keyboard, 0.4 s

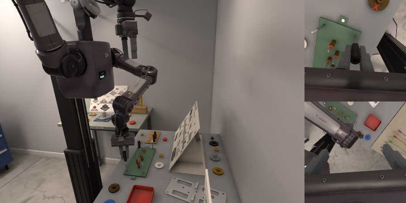R -92 16 695, 0 100 1, 40 1 -92, 110. L -167 512 723, 0 100 1, -100 0 -4, 16. Base. Camera 622, -2 30 95, 100 5 0

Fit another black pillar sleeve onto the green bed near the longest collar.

L> f4 x16
